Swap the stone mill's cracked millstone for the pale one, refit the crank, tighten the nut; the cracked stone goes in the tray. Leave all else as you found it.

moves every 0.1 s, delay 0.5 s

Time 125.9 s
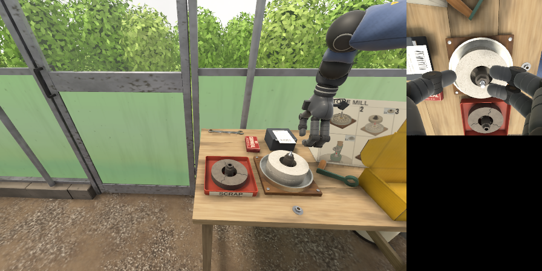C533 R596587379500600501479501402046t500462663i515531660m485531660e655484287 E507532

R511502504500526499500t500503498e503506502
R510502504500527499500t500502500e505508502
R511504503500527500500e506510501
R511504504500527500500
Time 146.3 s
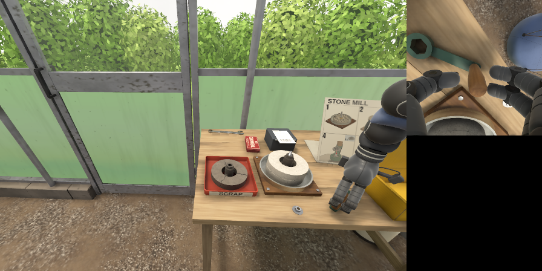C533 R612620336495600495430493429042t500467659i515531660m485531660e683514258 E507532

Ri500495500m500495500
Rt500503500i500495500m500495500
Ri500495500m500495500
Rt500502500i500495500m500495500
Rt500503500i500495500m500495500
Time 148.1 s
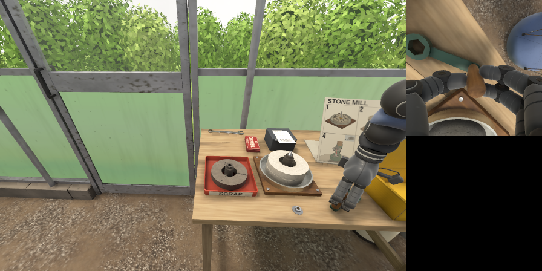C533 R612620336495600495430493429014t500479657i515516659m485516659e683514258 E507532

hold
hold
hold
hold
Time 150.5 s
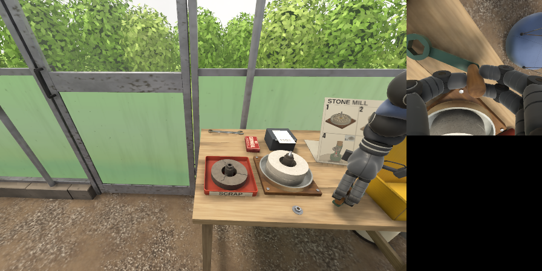C533 R612614336495600495430493429014t500479658i515516660m485515660e683512257 E507532

R486461523500518499500e480464513
R484460528500523499500e479467517
R483461531500525499500e473462518
R483463531500525499500e473465518
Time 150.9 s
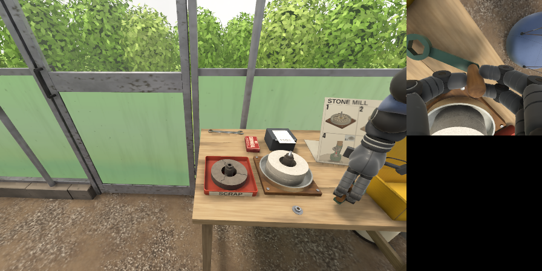C533 R612609337495600496429494430014t500479658i515516660m485515660e682510256 E507532

R482469530500525499500e477476520
R482478530500525499500e481485523
R483486530500524499500e482491525
R483490531500524499500e483495526
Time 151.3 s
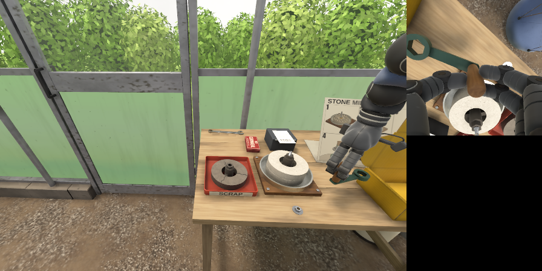C533 R607594346495600497413494450014t500479658i515516660m485515660e674495262 E507532

R482494530501525499500e484498526
R481497530501525499500e485499526
R482499530500525500500e485501527
R482500530500524500500e485503527
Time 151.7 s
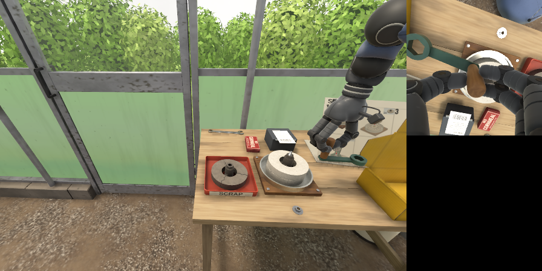C533 R600581360495600497401495486014t500479658i515516660m485515660e663483271 E507532

R482501530500524500500e484504527
R483502530501525499500e484505526
R483502529501525499500e485507526
R483502528500523500500e485508526
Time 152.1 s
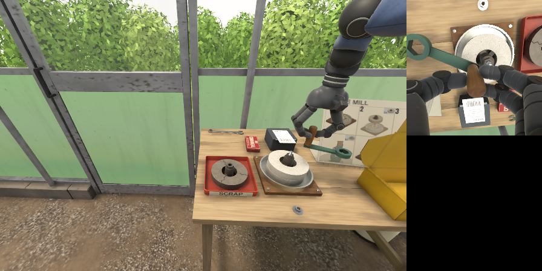C533 R593579374495600499403496524014t500479658i515516660m485515660e655480283 E507532

R485502525500520500500e485506522
R486502521500517500500e484500517
R489500515501513500500e486495510
R493499510501509500500e490495506
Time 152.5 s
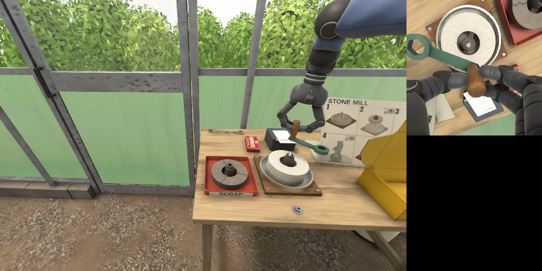C533 R585580387495600500419496558014t500479658i515516660m485515660e647481294 E507532

R497499504e495498503
R498498501500501500500e499501502
R499498499e501502501
R499498499500500500500e501502501
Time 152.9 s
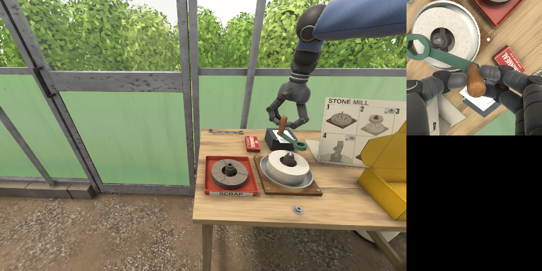C533 R579582399495600501441496580014t500479658i515516660m485515660e640482304 E507532

Re500502501
hold
R499499499
R500505500499500500500
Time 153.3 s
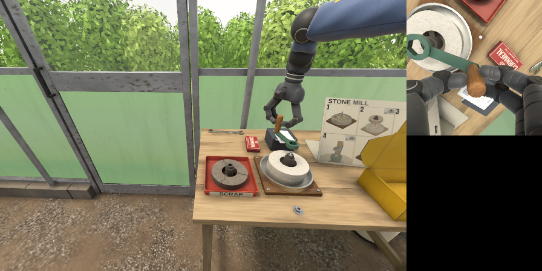C533 R578583402495600502447496585014t500479658i515516660m485515660e637480306 E507532

R500512501498500499500
R500516502496500498500
R499518502494500498500
R498518502492500498500e481507522
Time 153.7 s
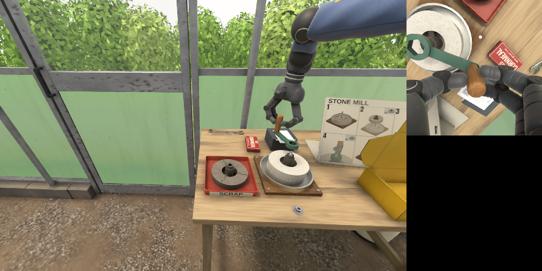C533 R578583402494600502448495585014t500479658i515516660m485515660e637480305 E507532

R497518501491500498500e478507524
R498514501494500499500e484507519
R499510500497500499500
R500503498
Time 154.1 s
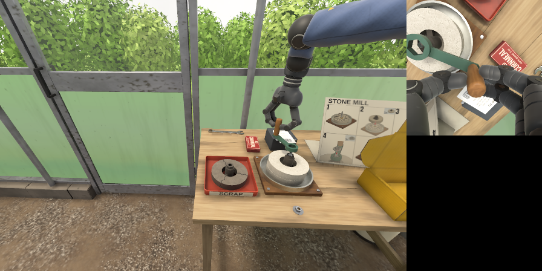C533 R578588403496600499447499585014t500479658i515516660m485515660e635482309 E507532

R499500496
R499498495t500511495i500488493
R500496495502500500500
R500494495504500501500
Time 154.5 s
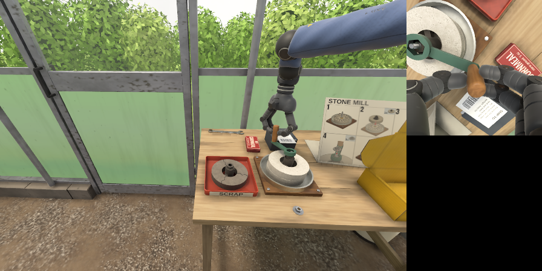C533 R578597403497599488448509585014t500479658i515516660m485515660e629485317 E507532

R501493494506500502500
R500492493508500502500
R500492493509500502500
R500492494509500502500
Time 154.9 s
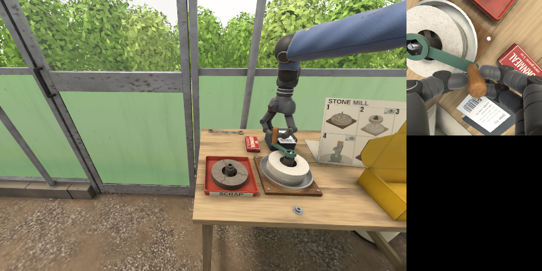C533 R578598402498599487448510585014t500480658i515516660m485515660e628485317 E507532

R500493496508500502500
R499496498505500501500
R499499500501500500500
R498502502496500499500
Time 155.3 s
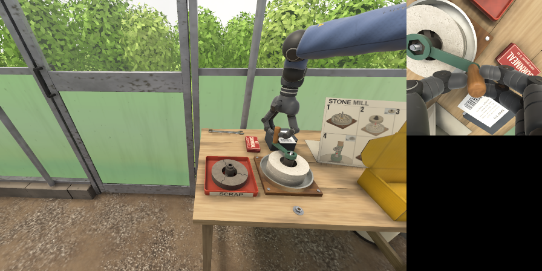C533 R578596401496600496447501585014t500480658i515517660m485516660e636485311 E507532

R498504503493500498500
R498502502494500499500e485499513
hold
hold
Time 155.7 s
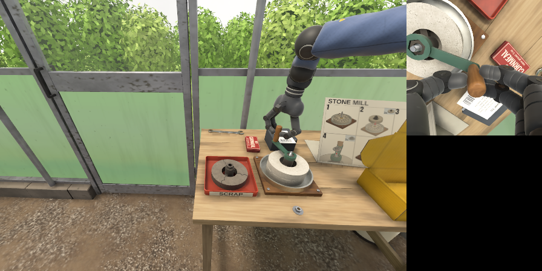C533 R578594400494600507448490585014t500480658i515516660m485516660e644487304 E507532

R499497499
hold
hold
hold
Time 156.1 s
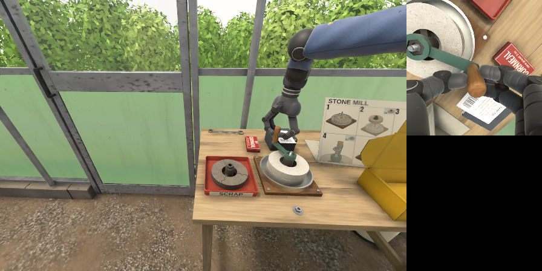C533 R578596401495600500447497585014t500480658i515516660m485515660e639486308 E507532

R498498500
hold
hold
hold
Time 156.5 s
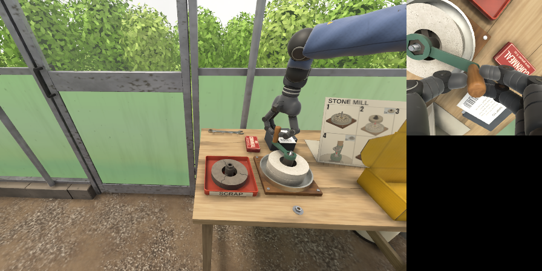C533 R578596401495600500447497585014t500480658i515516660m485515660e639486309 E507532

Rt500506498i500494497m500495498
R499497499t500499500i500499500m500499500
Rt500498500i500501500m500501500
R499496499t500497500i500503500m500503500
R499489499t500497499i500504499m500504499
R499478498t500492501i500509499m500510499
R499468493501497499500t500491500i500513499m500513499
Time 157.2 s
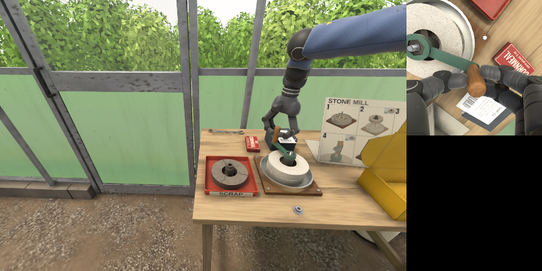C533 R578596401495600500447497585014t500480658i515516660m485515660e639486309 E507532

R499465486501493499500t500494500i500513499m500514499e499482485
R500472471500484499500t500497500i500506500m500507500e506482477
R501483455500475499500i500501500m500501500e515486471
R501491447501470499500e521491467
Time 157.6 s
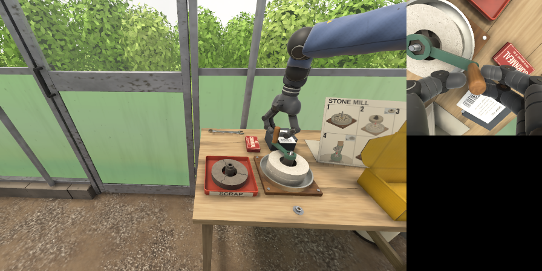C533 R578594401495600500447497585020t500476658i515519661m485519661e638485308 E507532

R501493446500469499500e521493467
R500496447500470499500e519496469
R499500448500470499500e519498470
R500509448499470499500e520503473
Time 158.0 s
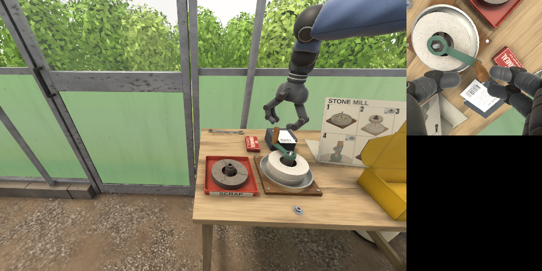C533 R578581395496600501437497578042t500468658i515532659m485533660e639477301 E507532

R500518452499473499500e520509480
R500530458499477499500e519515488
R500539465499480499500e517519495
R500542469499482499500e515521500
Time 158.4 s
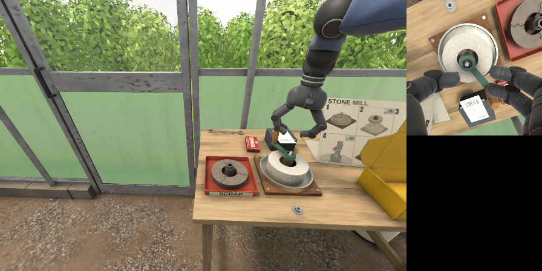C533 R579579372497600501409497542041t500467659i515531660m485531660e648474286 E507532

R499541471499484500500e515521501
R499536474499486500500e513519502
R499530478500488500500
R499522483500491500500e513523503
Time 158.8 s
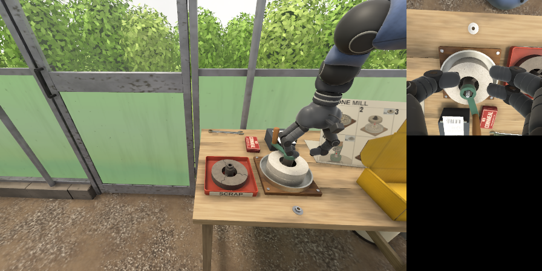C533 R579587352499600501400499503041t500467659i515531660m485531660e656476276 E507532

R499514488500494500500e514526504
R499507494e510518502
Re505509500
hold
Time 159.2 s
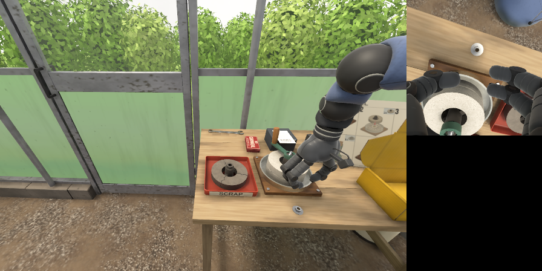C533 R579605340500600500402500478041t500468659i515531660m485531660e661484277 E507532

hold
hold
hold
R500498499
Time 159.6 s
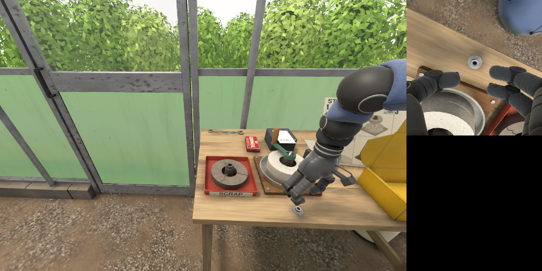C533 R579612335500600500405500469041t500468659i515531660m485531660e665491278 E507532

hold
hold
R499499500
hold
R499501499
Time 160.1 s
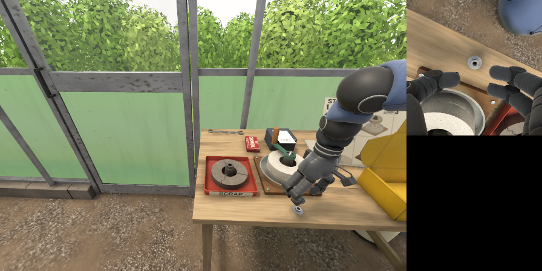C533 R579612335500600500405500469041t500468659i515531660m485531660e665492279 E507532

R499509499
R499518500
R499528500
R499532500e501517514
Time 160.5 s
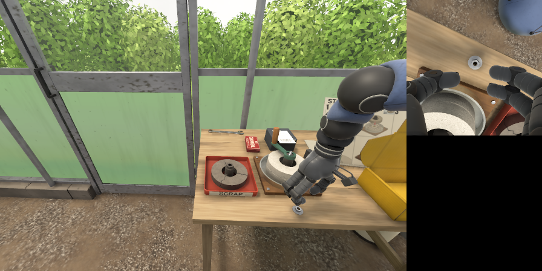C533 R580612335500600500405500469041t500468659i515531660m485531660e666492278 E507532

R499527499e501515511
R498517499e506519507
R499508498e507517502
hold
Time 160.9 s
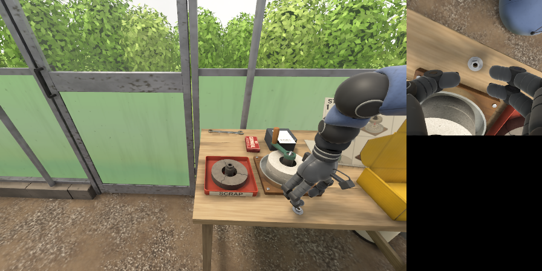C533 R580615335500600500405500469041t500468659i515531660m485531660e666494281 E507532

hold
hold
hold
R499501499
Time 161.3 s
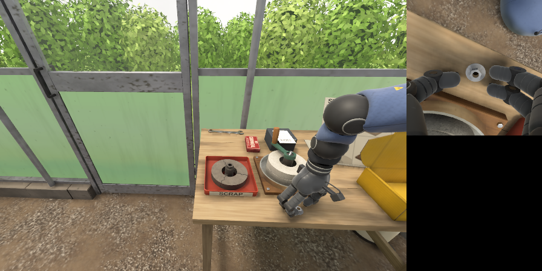C533 R579629335500600500405500469041t500468659i515531660m485531660e666501286 E507532

R500504499
R500505499
R499504499
R499498499
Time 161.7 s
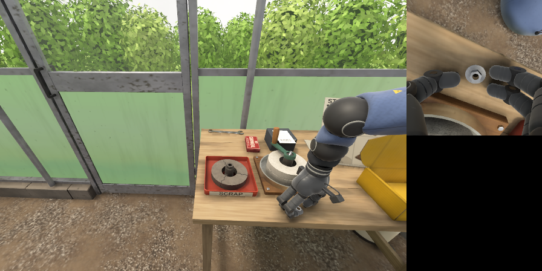C533 R579629335500600500405500469041t500468659i515531660m485531660e667502286 E507532

Rt500501500i500499501
hold
hold
hold
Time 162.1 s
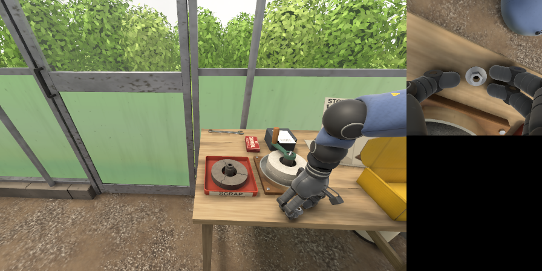C533 R580631335500600500405500469041t500468659i515531659m485531659e667503287 E507532

hold
Rt500503500i500497500m500497500
Rt500505500i500495500m500495500
Ri500495500
Rt500503500i500495500m500495500
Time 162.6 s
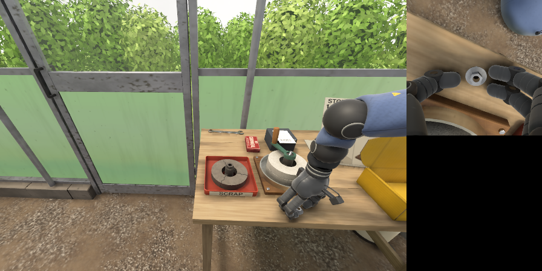C533 R580631335500600500405500469040t500468659i515530660m485531660e667503287 E507532

Rt500502500i500495500m500496500
Rt500502500i500495500m500496500
Rt500503500i500495500m500496500
Rt500504500i500495500m500496501
Rt500504500i500495500m500496501
Rt500499499i500500499m500495500
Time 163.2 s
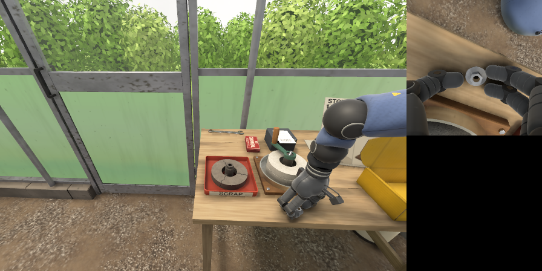C533 R580631335500600500405500469030t500473659i515525660m485526660e667503287 E507532

Rt500501499i500498499m500499499
Rt500503498i500497498m500498498
Ri500498499m500500499
hold
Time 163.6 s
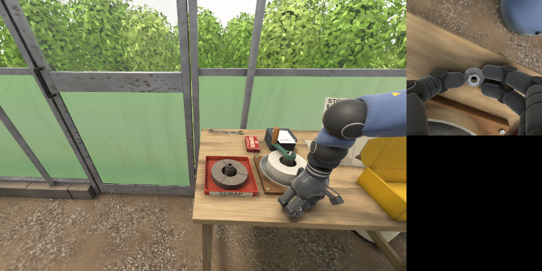C533 R580631335500600500405500469023t500475659i515520661m485521660e667503287 E507532

hold
R499500499m500499499
hold
R499499499i500497499
hold
Rm500498500
Rm500498499
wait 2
R499495500
R499489500
R499480500500499500500
R499472500500497500500
R499464505500486499500e499482487
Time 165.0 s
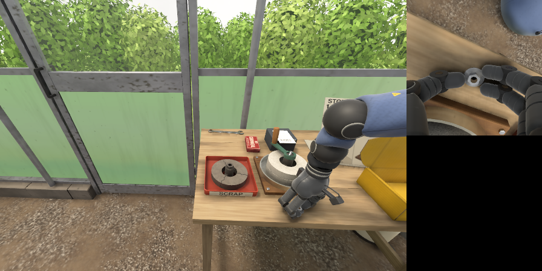C533 R580631335500600500405500469022t500475659i515520660m485520660e667503287 E507532

R499461509500474499500e495480489
R499463512499467500500e495482491
R501467514499465500500e496485492
R501468514500464500500e494487494
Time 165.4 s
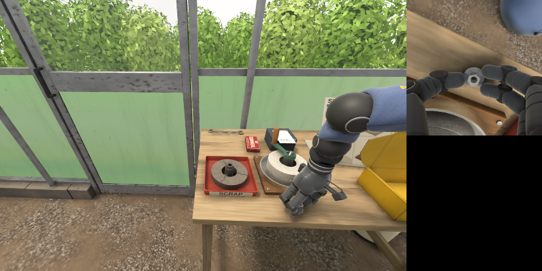C533 R580625335500600500405500468022t500475659i515520660m485520660e667502285 E507532

R500468514500464500500e494486494
R500469513500464499500e493486496
R500472514500463499500e494487497
R500479513500463500500e494490499
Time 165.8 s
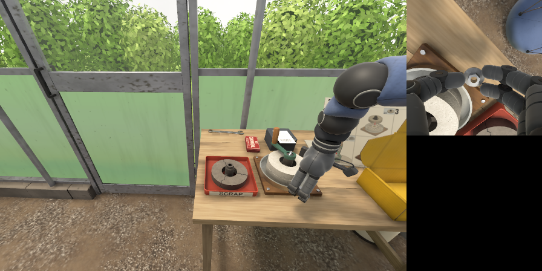C533 R580609339500600500425500434022t500475659i515520660m485520660e666493280 E507532

R500485513500464500500e494492501
R500490514500464500500e494495503
R500494513500463500500e495496504
R500496513500464500500i500496498e495497505
